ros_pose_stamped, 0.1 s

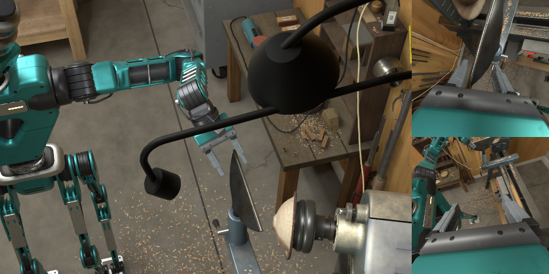R 343 -88 1315, 3 79 -61, 100 -7 -4, 94. L 356 553 1115, 46 34 -82, 11 -94 -33, 55. Camera 1223 304 2279, -63 14 -76, 24 97 -3
right_pose: {position: {x: 0.3434, y: -0.0881, z: 1.3146}, orientation: {x: -0.662, y: -0.608, z: -0.308, w: 0.313}}
right_gripper: {position: 0.0940}
left_pose: {position: {x: 0.3560, y: 0.5526, z: 1.1148}, orientation: {x: -0.953, y: -0.011, z: -0.245, w: 0.177}}
left_gripper: {position: 0.0550}

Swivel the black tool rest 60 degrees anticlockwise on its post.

left_pose: {position: {x: 0.3560, y: 0.5527, z: 1.1271}, orientation: {x: -0.953, y: -0.011, z: -0.245, w: 0.176}}
left_gripper: {position: 0.0909}
